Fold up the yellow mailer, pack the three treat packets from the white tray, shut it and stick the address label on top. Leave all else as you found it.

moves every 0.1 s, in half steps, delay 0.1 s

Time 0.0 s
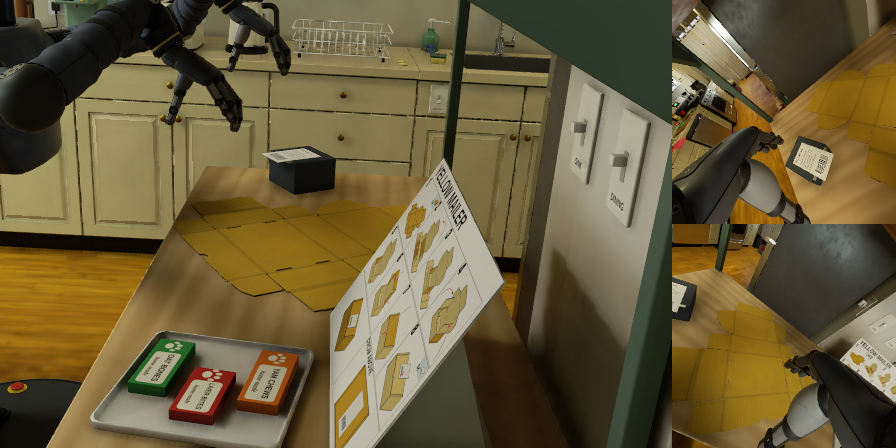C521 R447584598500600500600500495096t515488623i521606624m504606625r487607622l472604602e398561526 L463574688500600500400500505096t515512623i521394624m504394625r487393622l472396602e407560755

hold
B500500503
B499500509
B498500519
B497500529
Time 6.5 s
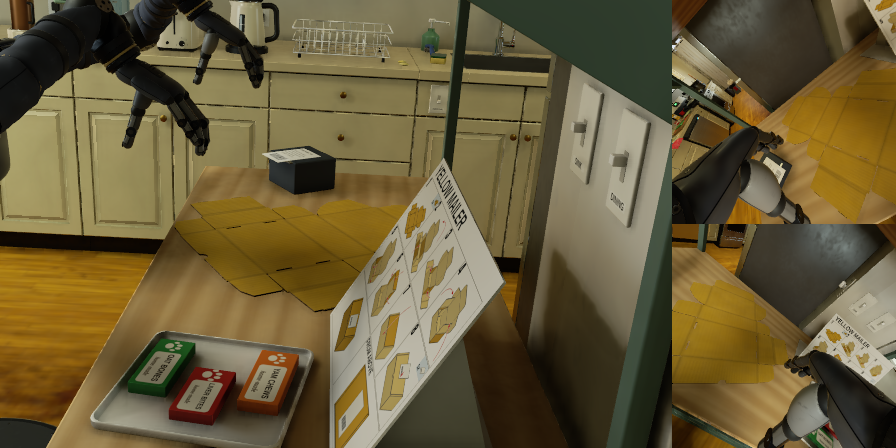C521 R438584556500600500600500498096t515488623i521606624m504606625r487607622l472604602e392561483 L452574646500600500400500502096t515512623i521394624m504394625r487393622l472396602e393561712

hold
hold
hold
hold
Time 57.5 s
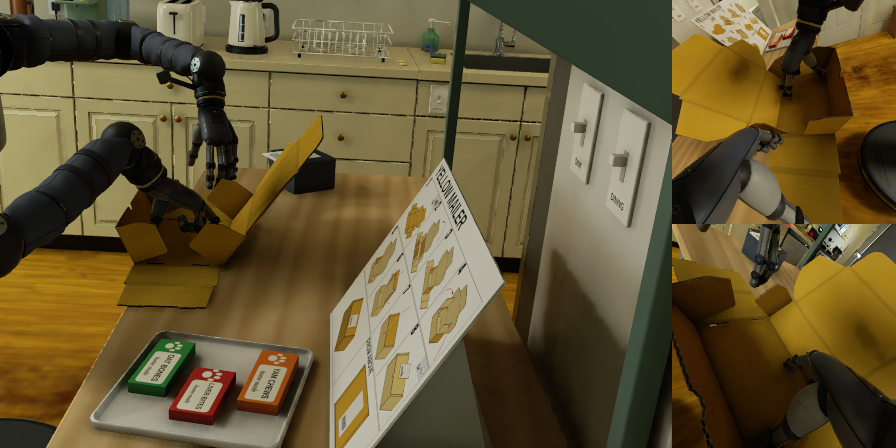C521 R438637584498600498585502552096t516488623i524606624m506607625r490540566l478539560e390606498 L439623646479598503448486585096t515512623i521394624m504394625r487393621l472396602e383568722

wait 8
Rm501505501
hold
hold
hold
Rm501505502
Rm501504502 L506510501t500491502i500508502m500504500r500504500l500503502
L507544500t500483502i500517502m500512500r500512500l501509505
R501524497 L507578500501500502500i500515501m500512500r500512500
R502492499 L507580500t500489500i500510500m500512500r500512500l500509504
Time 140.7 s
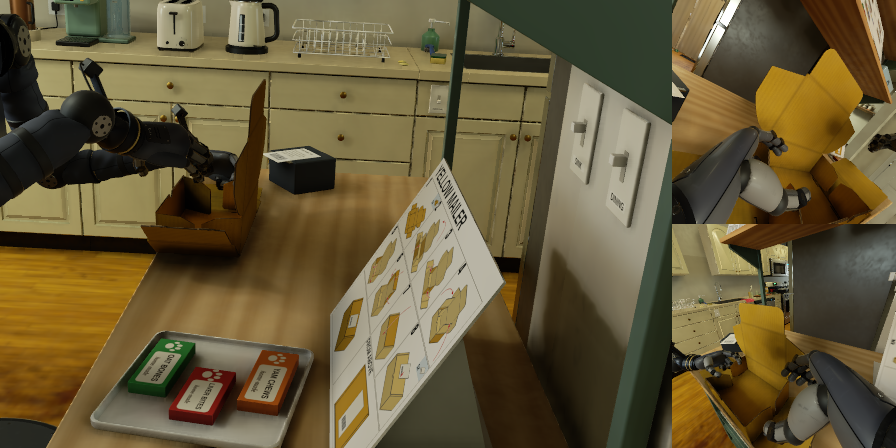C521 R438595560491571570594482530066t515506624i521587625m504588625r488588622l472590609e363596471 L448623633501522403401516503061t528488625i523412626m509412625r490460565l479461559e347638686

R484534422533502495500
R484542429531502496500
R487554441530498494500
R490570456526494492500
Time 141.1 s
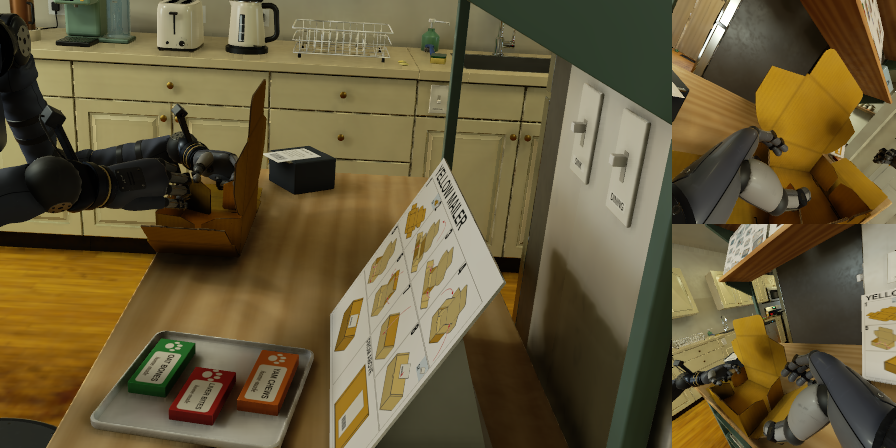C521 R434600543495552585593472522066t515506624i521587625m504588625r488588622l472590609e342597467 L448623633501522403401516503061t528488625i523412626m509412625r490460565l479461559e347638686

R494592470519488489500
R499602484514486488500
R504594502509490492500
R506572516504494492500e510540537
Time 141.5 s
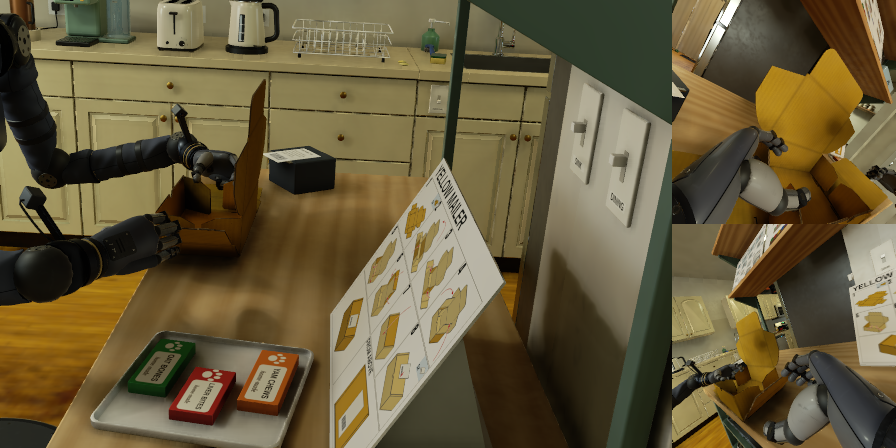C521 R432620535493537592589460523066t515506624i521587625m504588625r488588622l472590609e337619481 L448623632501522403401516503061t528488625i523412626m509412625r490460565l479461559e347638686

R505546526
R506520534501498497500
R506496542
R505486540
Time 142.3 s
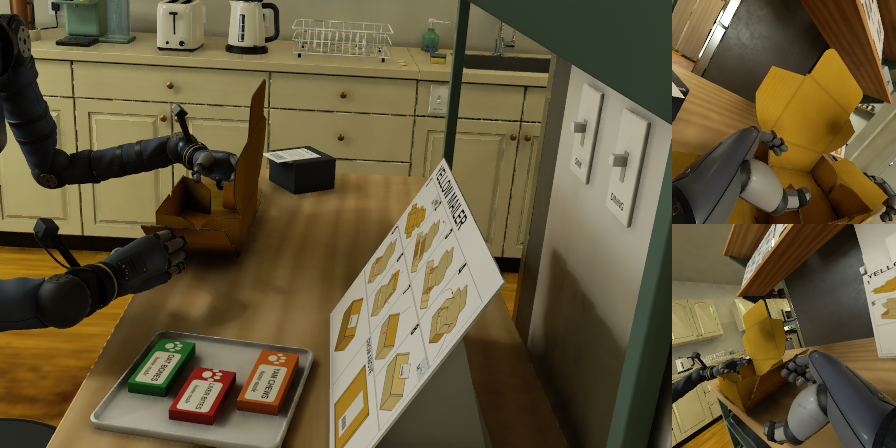C521 R432626545492536593587456524066t515506624i521587625m504588625r488588622l472590609e339624486 L448623632501522403401516503061t528488625i523412626m509412625r490460565l479461559e347638686

R507484517501498497500
R509468532499494491500
R512466540494490484500
R515470540493488478500
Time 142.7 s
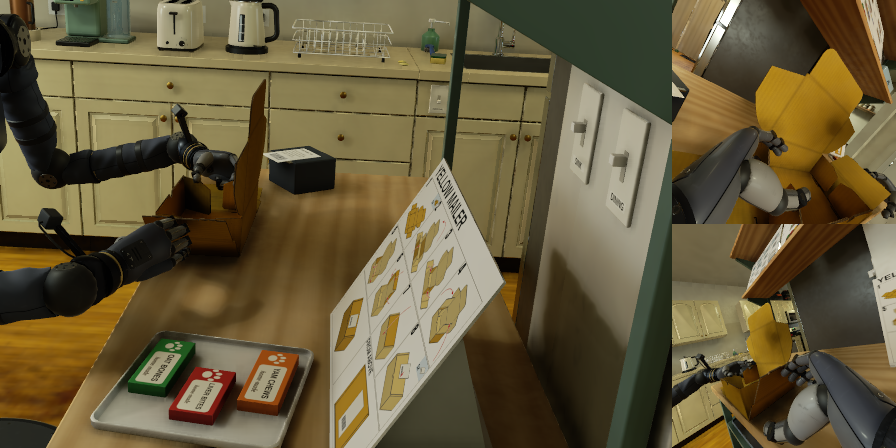C521 R434621550491538592582451529066t515506624i521587625m504588625r488588622l472590609e342624486 L448623633501522403401516503061t528488625i523412626m509412625r490460565l479461559e347638686

R514474539492488474500
R513480534490488471500
R515484533489488469500
R517488532489488469500e539500512
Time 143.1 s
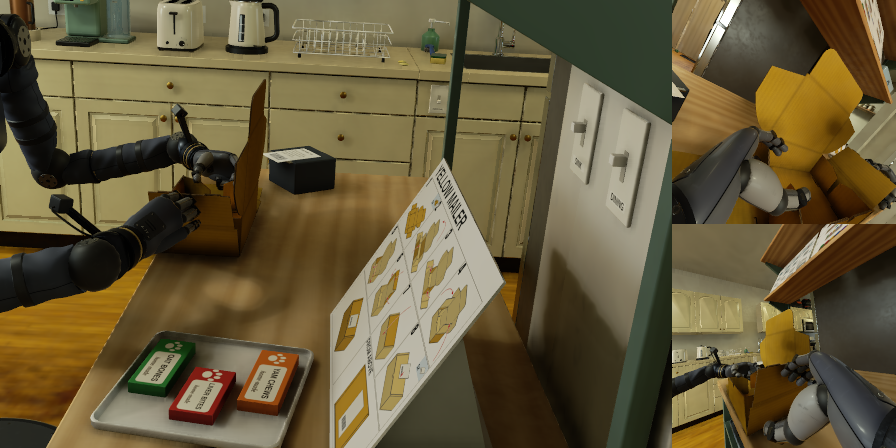C521 R436616558492547588567437540066t515506624i521587625m504588625r488588622l472590609e351626490 L448623632501522403401516503061t528488625i523412626m509412625r490460565l479461559e347638686

R517490529490486471500i500500501
R516492528488484472500
R517492529488484472500
R518494531488484472500
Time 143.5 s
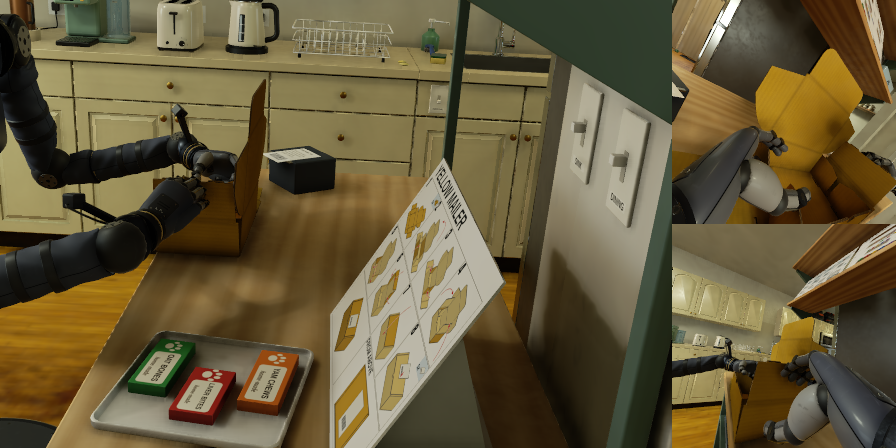C521 R439614564493556583546428552066t515507624i521587626m504588625r488588622l472590609e360625494 L448623632501522403401516503061t528488625i523412626m509412625r490460565l479461559e347638686

R517496537490486471500
R517496539490486471500
R517496544490486471500
R517496544491488472500i500501499
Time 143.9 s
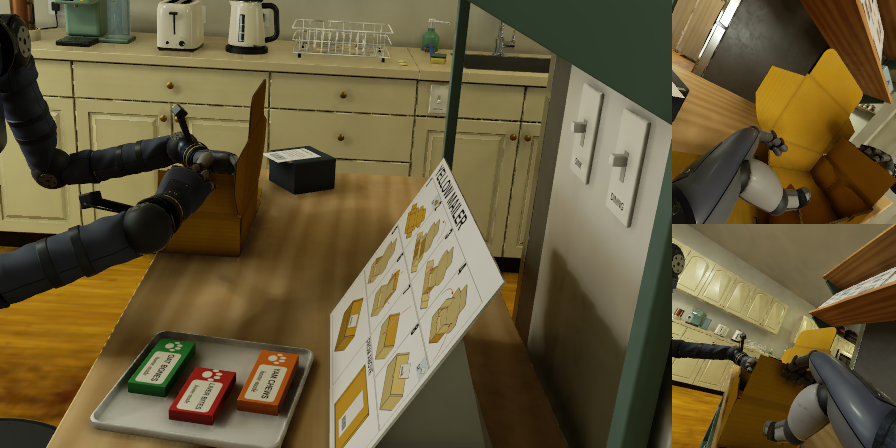C521 R442613572498563578522424562066t515507624i521587626m504588625r488588622l472590609e369625499 L448623632501522403401516503061t528488625i523412626m509412625r490460565l479461559e347638686

R512498528495492482500
hold
Ri500503500
hold
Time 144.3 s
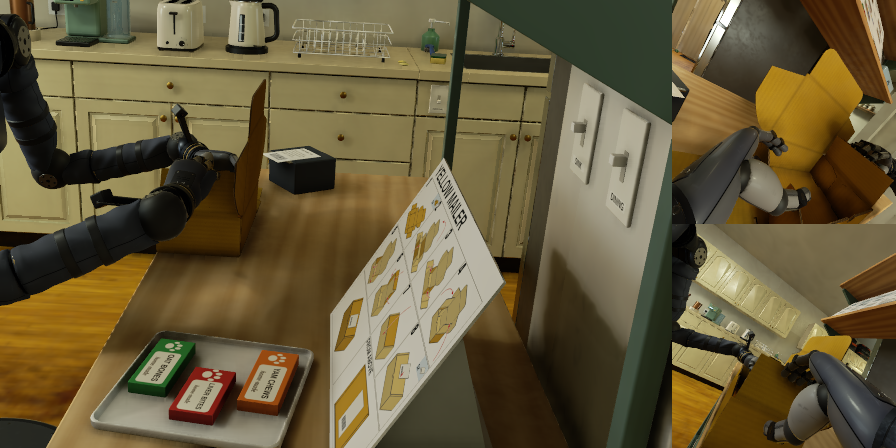C521 R443612575500565576514424564066t515507624i521586625m504587625r488588622l472590609e372624501 L448623632501522403401516503061t528488625i523412626m509412625r490460565l479461559e347638686

Ri500503500
Lt487496499i500509500m497509500
L502524499t489483498i500515499m497515499r500500499l500500499
L500524500501500504500t491470494i499520498m497520497r500500497l501500497
L502524499500500507500t492472493i499515498m497517497
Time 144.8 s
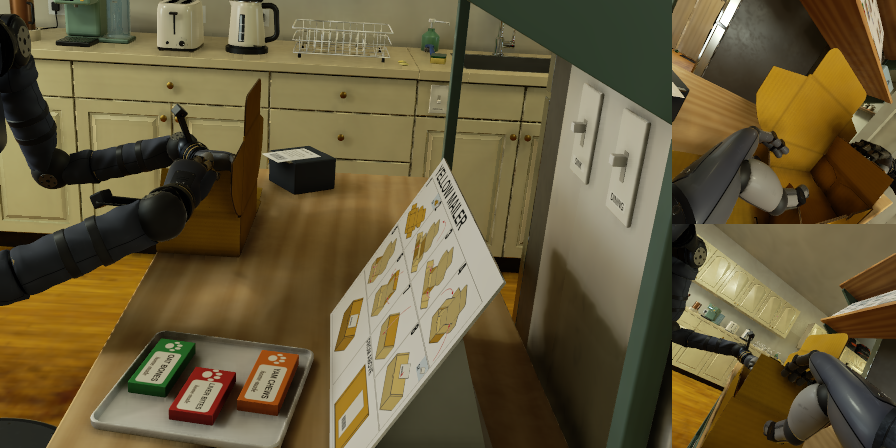C521 R443612575500564576514424564066t515507624i521587625m504587625r488588622l472590609e372624501 L448624633501522403401516503042t526478624i523423625m509420625r490460564l478461558e347638686

L501522497t492490497i499504499m497508498r500500497
Lt494510503i500495501m497500501r500500497l501499498
Lt496519505i501491501m497496501l500499498
Lt495521505i501492501m497496501r500500497l500500498
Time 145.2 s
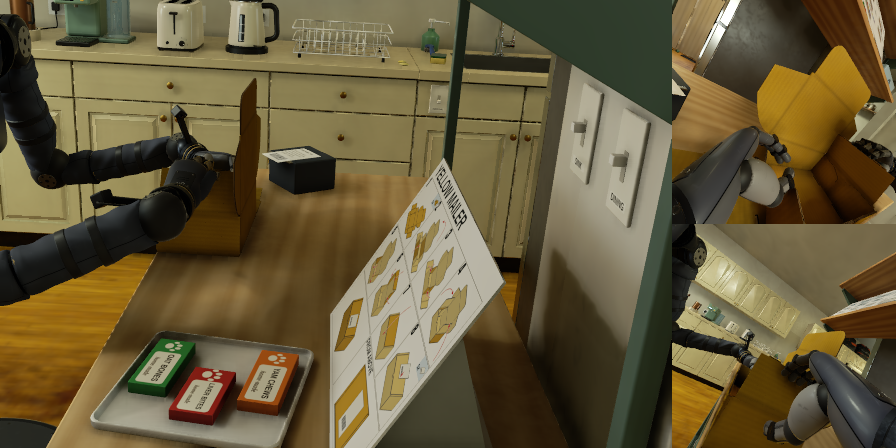C521 R443612575500564576514424564067t515507624i521588625m504587625r488588622l472590609e372624501 L448624632501523403401516503014t520458619i522431624m509427623r490460561l479461556e347638686

Lt494520504i501494501m497496501r500499497l500500498
L501520502500502507500t492520503r500499499l500499498
Ri500500501 Lt491519503i500497500m497497501r499498500l500499500
Lr499499502l500500502
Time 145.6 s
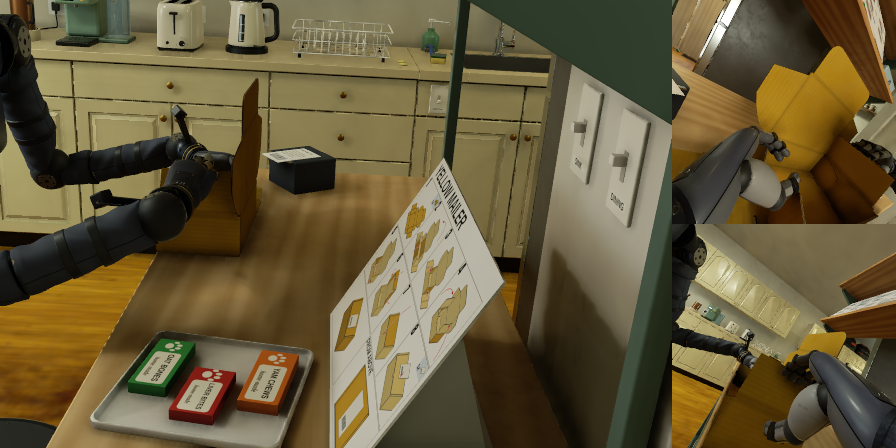C521 R443612575500564576514424564067t515507624i521588625m504587625r488588622l472590609e372624501 L448624632501522403401515503031t525468621i524422626m509422624r491459558l479460553e347638686

Lt490516503i500498500r500500503
Lt490515502m497498500r500501503l500501503
Lt489515502r500501503
Ri501500499 Ll501500502
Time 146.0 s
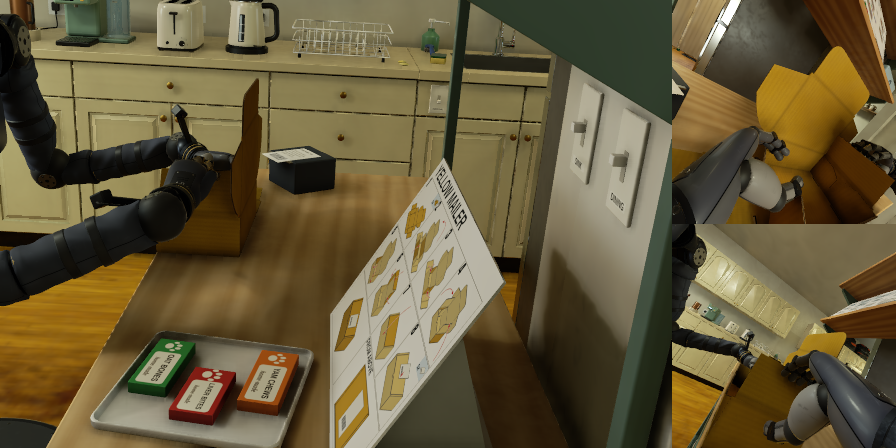C521 R443612575500564577514424564066t515507624i521588626m504587625r488588622l472590609e372624501 L448624632501522403401515503037t526473623i524420625m509421625r490459561l478460556e347638686

Lr500500502
Ll501500501
hold
Li500499500r500500501l500501501
R503504505
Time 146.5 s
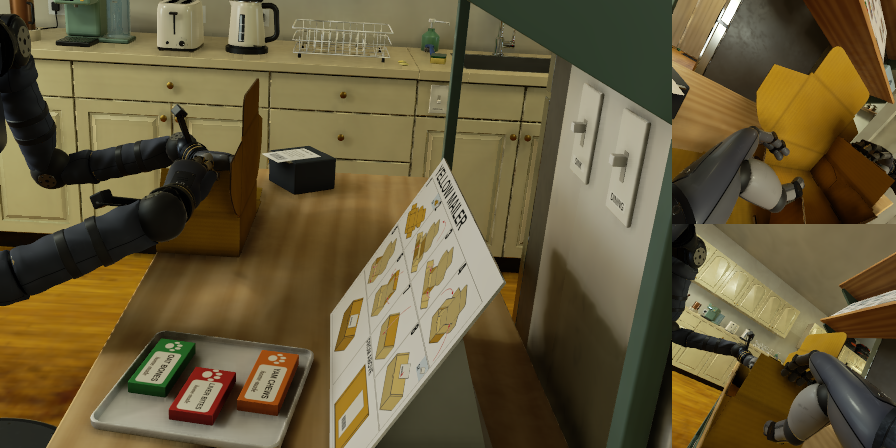C521 R443612575500564577514424564066t515507624i522587625m504587625r488588622l472590609e372624501 L448624632501522403401515503039t526474623i524420625m509421624r490459563l479460557e347638686

R506510520493498497500i499500500 Lr500500501l500500501
R508518538487494494500
R510526544478492493500
R508534540474494493500 Lm497499501
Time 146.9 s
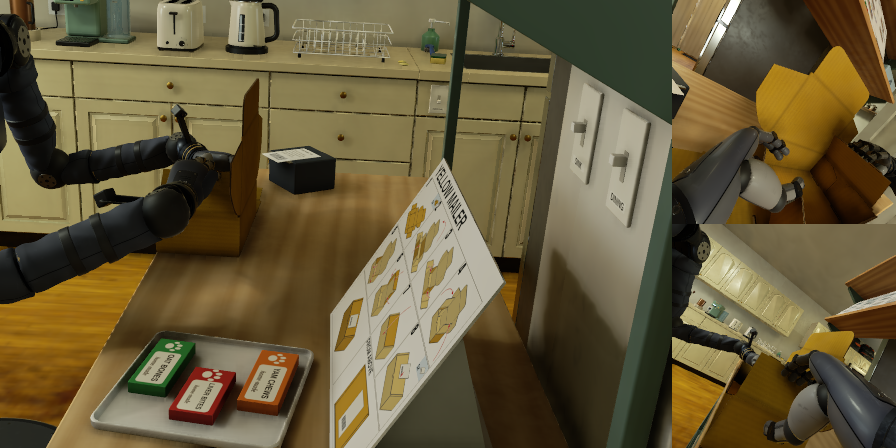C521 R444614579500568574511427567066t515507624i521588625m504587625r488588622l472590609e375624503 L448624632501522403401515503039t526474623i524419625m509420624r490460564l479461558e347638686

R507532532471496496500
R505528526469498497500
R506526523469498497500
R505522518470498498500
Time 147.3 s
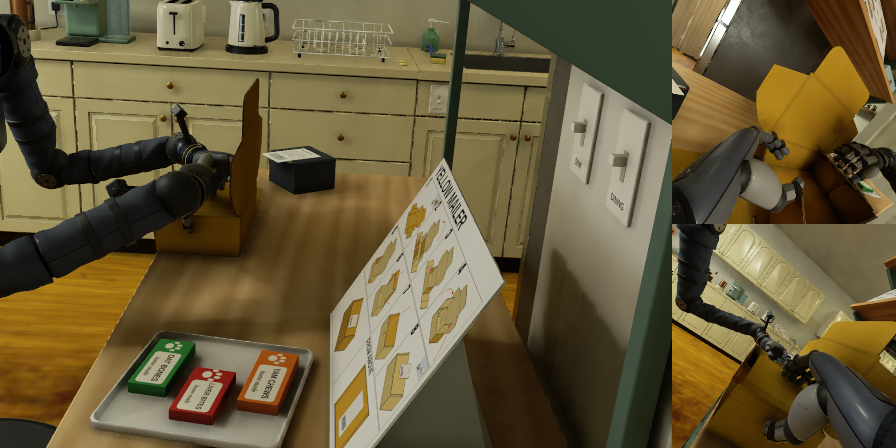C521 R445622585501583555505445583066t515507624i521587625m504587625r488588622l472590609e382620504 L448624632501522403401515502039t526474623i524419625m509420625r490459564l479461559e347638686

R503514512480498499500
R504508507
hold
hold
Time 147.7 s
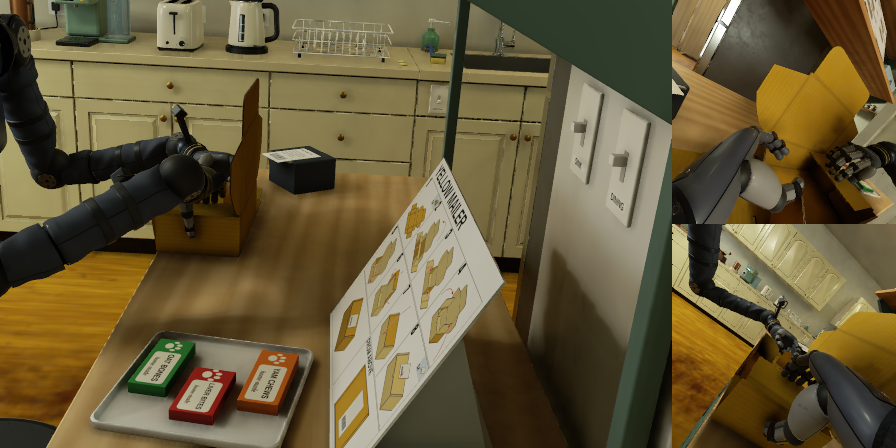C521 R445624587502589546503454589067t515506624i521587625m504588625r488588622l472590609e384618504 L448624632501523403401515502039t526474623i524419625m509420625r490459564l479461559e347638686

R501508504491500501500i500496500r500498500l500497500
R500514507484500501500i500488500r500489500l500489500
R501518504481500501500i500491500r500488500l500488500
R501518502479500502500t500509500i500498500m500498500r500497500l500498500
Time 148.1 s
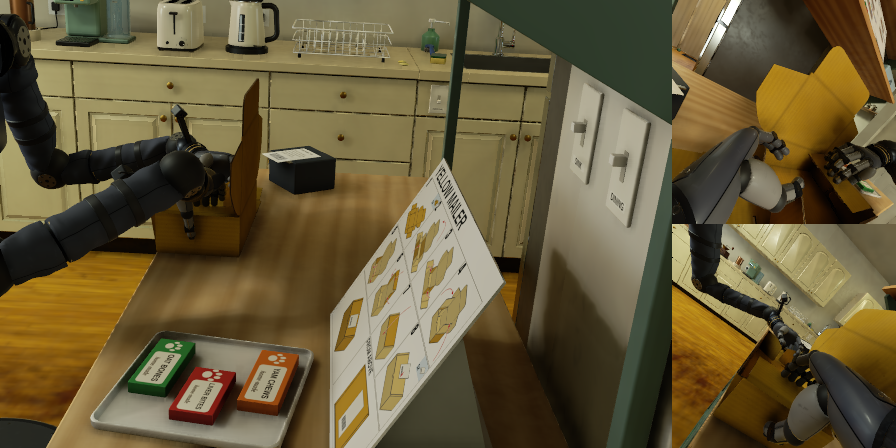C521 R445626587502592539504461592065t515506624i521583625m504588625r488581622l472582609e386616504 L448624632501522403401515502039t526473623i524419625m509420625r490459564l479461559e347638686

R503518501479500502500t500510500i500502500
R503516501482500502500t500509500i500499500m500496500r500501500l500502500
R503516501484498501500i500495500m500496500r500498500l500498500
R504518502484498501500t500505500i500494500m500496500l500497500
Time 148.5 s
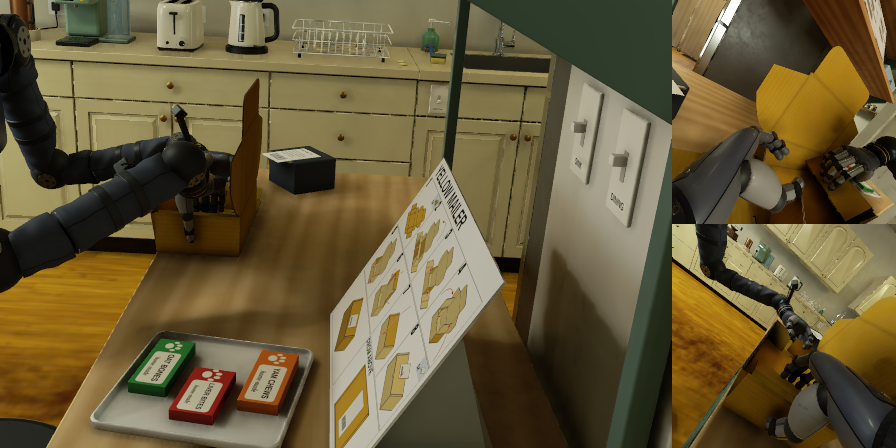C521 R445629586501597525504475597055t515514624i520583625m504585625r488580622l472582609e389613505 L448624632501523403401515502039t526473623i524419625m509420625r490459564l479461559e347638686

R503518501482500502500t500505500i500494500m500496500r500498500l500497500
R503516501481500501500i500494500m500496500l500497500
R503516501483500499500t500504500i500494500l500497500
R502514499486500500500t500504500i500494500m500497500r500499500l500496500
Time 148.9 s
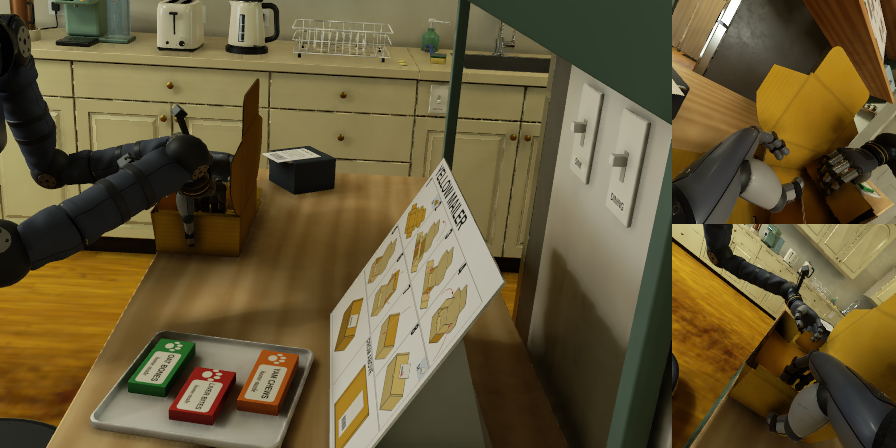C521 R445632585500599513503487599046t515518624i520577625m504580625r488578622l472578609e392611506 L448624632501523403401515502039t526473623i524419625m509420625r490459564l479461559e347638686

R502512496489500502500t500506499i500496500m500497500l500496500
R502510496494500502500i501496500m500497500
R502510496496500501500t500504499r500499500l500498500
R502508496
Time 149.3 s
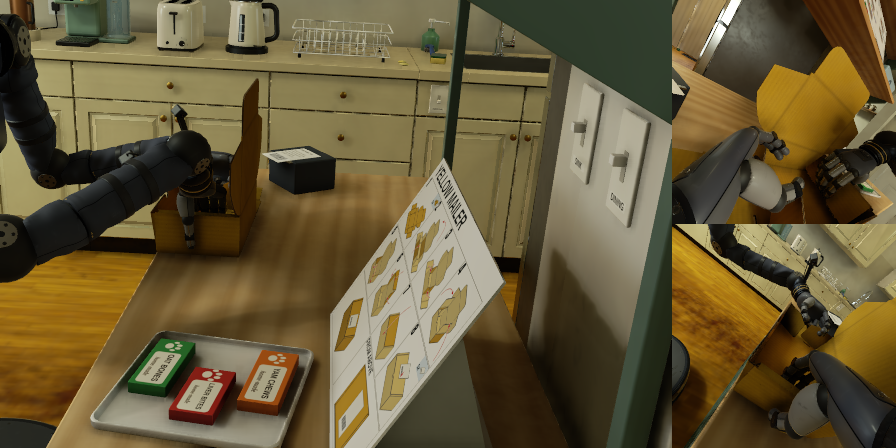C521 R445633584500600507504493600039t515522624i520575625m504577625r488577622l472574609e392610506 L448624632501522403401515503039t526474623i524419625m509420625r490459565l479461559e347638686

Rt500501500
Rm500498499r500499500
Ri500495499
Rt500501500i500496500m500499500
Rr500499500
R503504501i500497500
R502504503
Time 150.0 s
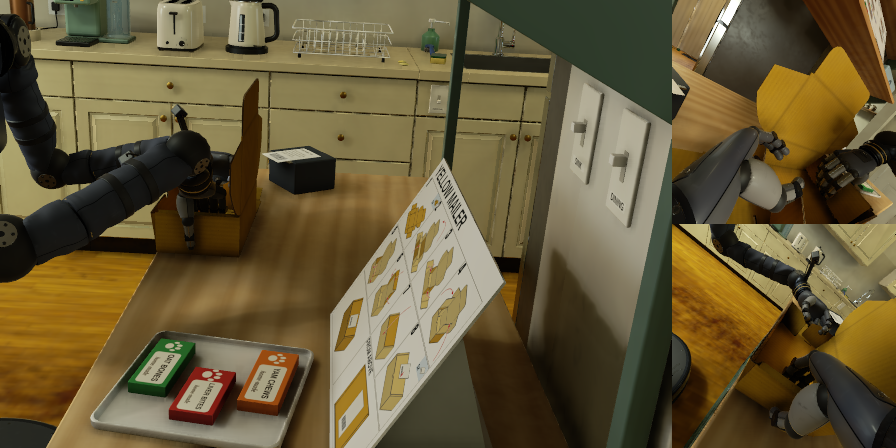C521 R444634584500600506504494600037t515524624i521575625m504576625r488575622l473573609e392610506 L448624632501522403401515503039t526474623i524419625m509420625r490459565l479461559e347638686

R503506501r500499500
R503506498
Rt500503499i500496499m500499499r500499500
Rr500499500 L501522502
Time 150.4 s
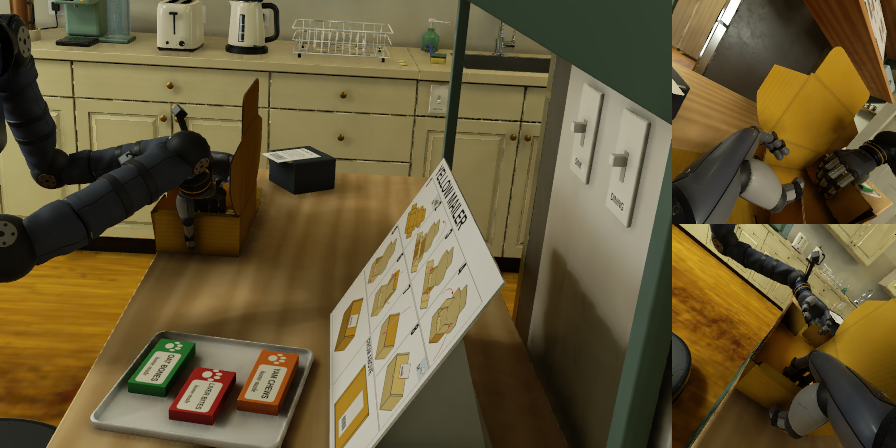C521 R444634584500600506504494600037t515524624i521575625m504576625r488575622l473573609e392610506 L448624632501522403401515503039t526474623i524419625m509420625r490459565l479461559e347638686

hold
Rt500505500i500493500m500496500r500498500l500498500
Rt500506499
Rt501507499i500492499m500496500l500498500
Rt501509498i500491498m500496499r500498499l500498500
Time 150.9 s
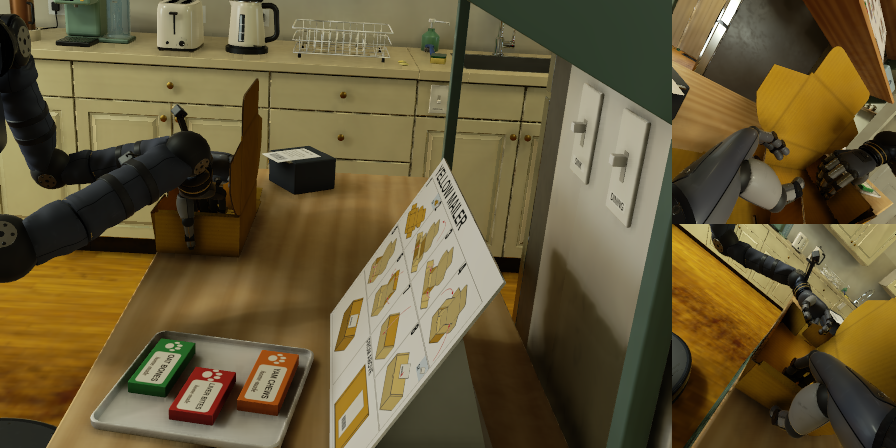C521 R444634583500600505504495600033t515526623i521573625m504574625r488573622l473571609e392610506 L448624632501522403401515503039t526474623i524419625m509420625r490459565l479461559e347638686

Rt501510498i500491498m500495499l500498500
Rt501511497r500498500
Rt501512497i500490498l500499500
Rt501513496m500496499l500499500
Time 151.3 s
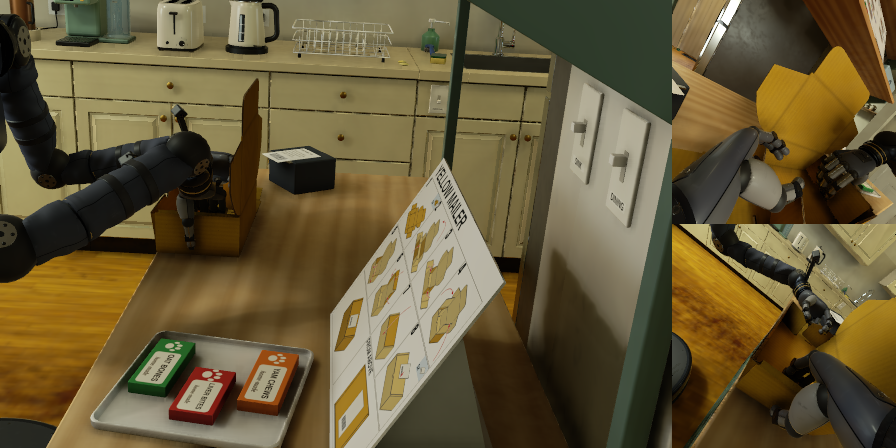C521 R445634583500600505504495600031t516527623i521572625m504573625r488572621l473570609e392610506 L448624632501522403401515503039t526474623i524419625m509420625r490459565l479461559e347638686

Rt501514496i499489498m500495499r500498499
Rt501515496i499489498r500497499
Rt501516496i499488498m500495499l500499500
Rt501518496i500487498m500494499
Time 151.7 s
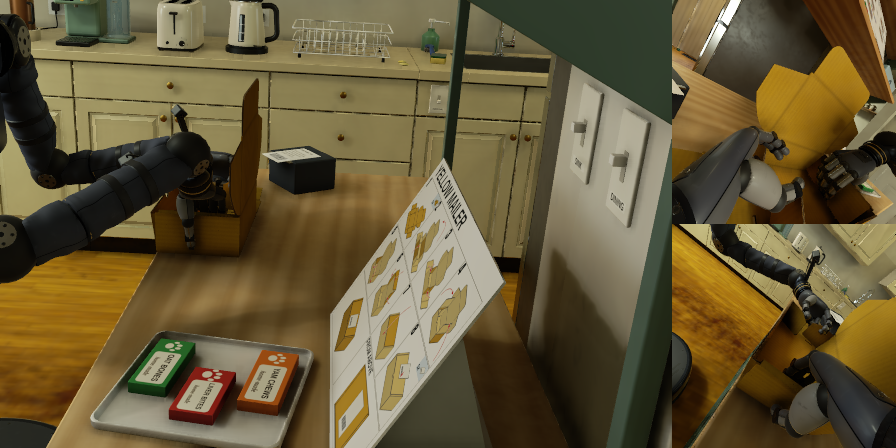C521 R444634583500600505504495600029t515528623i521571625m504572625r488571621l473569609e392610506 L448624632501522403401515503039t526474623i524419625m509420625r490459565l479461559e347638686

R504502502504500499500t502519495l500499500
R503504505512500499500t502521494i500486497m500493499l500498500
R503504505522500500500t502523493i499485496m500493498r500498500
R503504501526500499500t502524492i499485496l500498500
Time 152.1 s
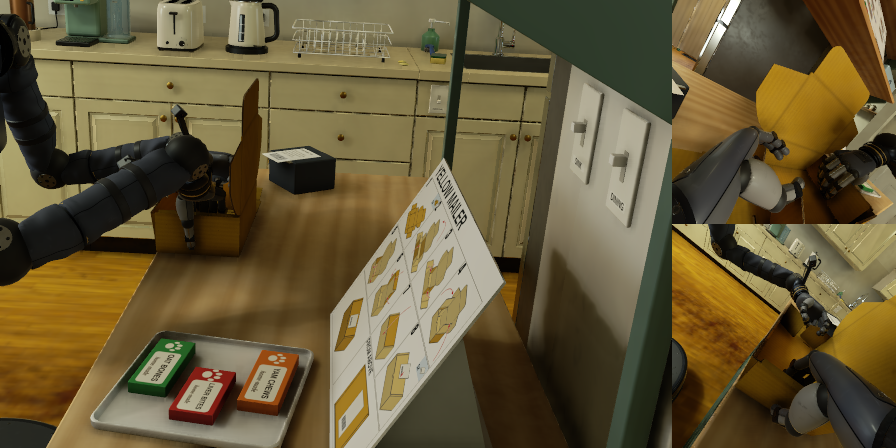C521 R445634583500599511504489599027t516528624i521569626m504570625r488569621l473567609e391611505 L448624632501522403401515503040t526474623i524419625m509420625r490459565l479461559e347638686

R503506498522500500500t502525491r500498500
R503506501512500499500t502525491i500485496m501494498r500497500
Rt502525491i500484495l500498500
R503504505
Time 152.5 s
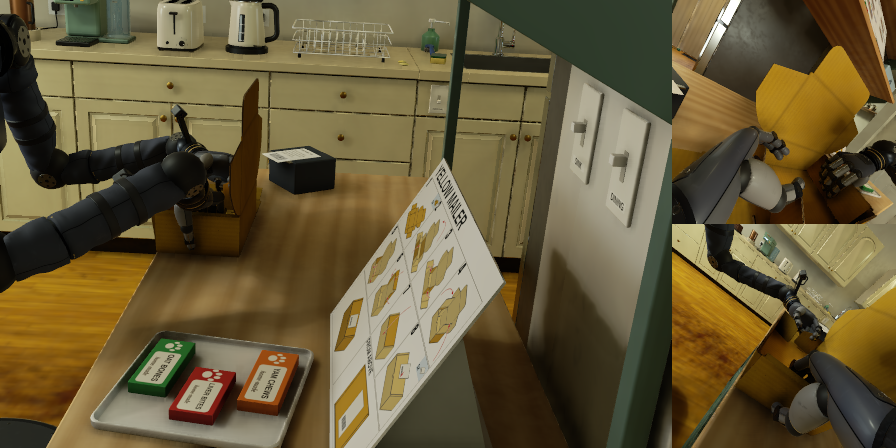C521 R444634582501597523503477597024t516530623i521569626m504569625r488569622l473567610e386614503 L448624632501522403401515503040t526474623i524419625m509420625r490459565l479461559e347638686

Rt502525490i499483494m500493497r500495499
Rt503526490i499482494m500492497
Rt503527489
hold
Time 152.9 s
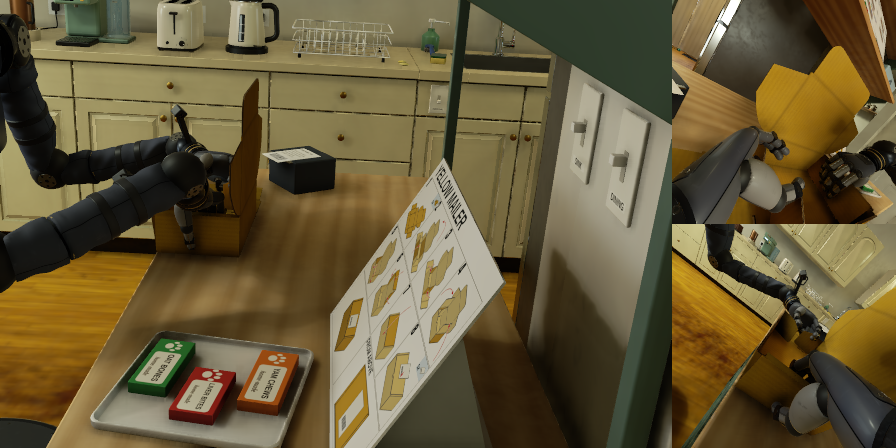C521 R444634582501597523503477597022t516531623i521568625m504568625r488568622l472566610e386614503 L448624632501522403401515502040t526474623i524419625m509420625r490459565l479461559e347638686

Rt503529488i499481494r500495499
R504504509497500502500
R503502515482500502500t503530487i499480493m500492497r500494498
R503504519472500502500
R505504518469500501500t504534485i500478493m500490497l500497499
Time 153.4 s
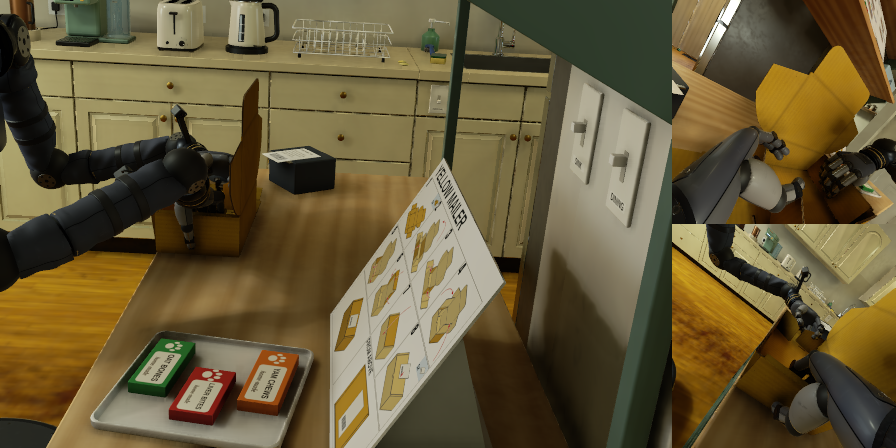C521 R444634583500599515503485599022t516531623i520567625m504567624r487566621l473565609e390612505 L448624632501523403401515503042t526476623i524419625m509419625r490459565l479461559e347638686

R505506511474502501500
R504506507487502502500t503535484i500480494m501493499r501498500
R504506502498500501500
R503504498508500502500t503537483i499483494m501495499r500499500e492502488
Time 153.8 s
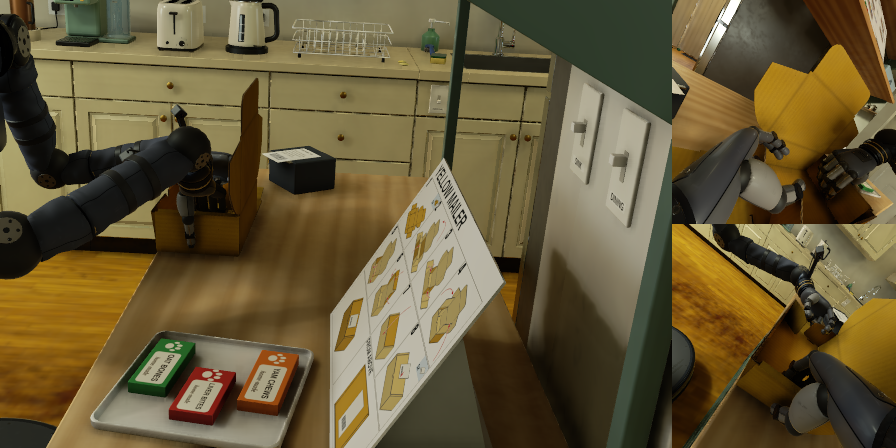C521 R444634584500600501503499600020t516529624i521564625m504565624r488564620l473563609e394609507 L448624632501522403401515503042t526476623i524419625m509419625r490459565l479461559e347638686

R504504495514500500500
R504504495517500501500
R504502495517500501500
R504502495517500501500t503534484i499480493m500492497r500496499
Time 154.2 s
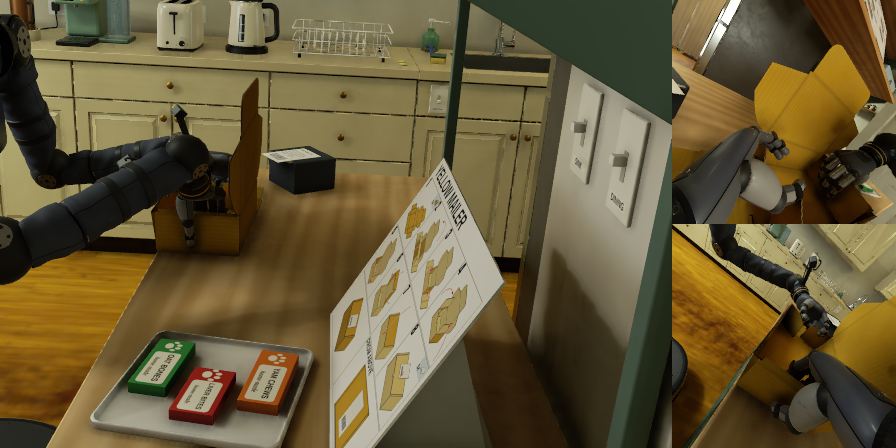C521 R444634583500599511503489599020t516531623i521566625m505566625r488565621l473563609e391611504 L448624632501522403401515503042t526476623i524419625m509419625r490459565l479461559e347638686

R504500495517502501500
R503500493517502501500t502532485i499479492
R504500492516500499500
R504500492516502499500t503530486r501494498l501496500
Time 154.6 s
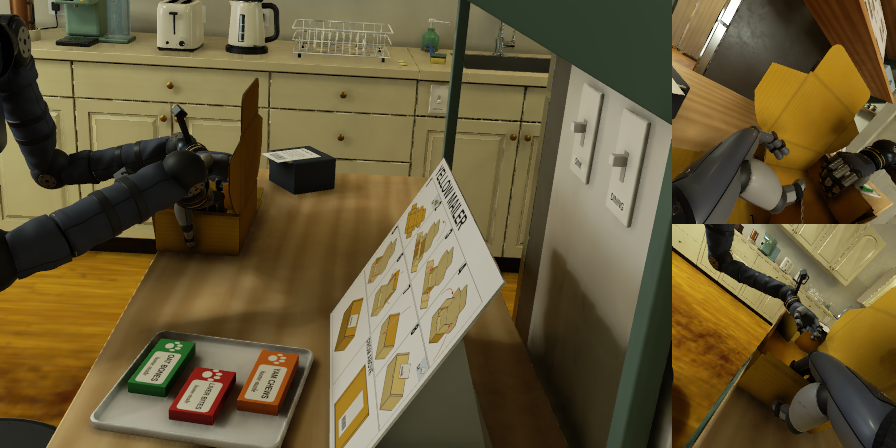C521 R444634583500597525503475597018t515534623i521567626m504567625r487567621l472565609e386615502 L448624632501522403401515503042t527476623i524419625m509419625r490459565l479461559e347638686

R506498494513502498500
R504498495507502500500
R505498497t502528488i500477492m500490496l501494499
hold
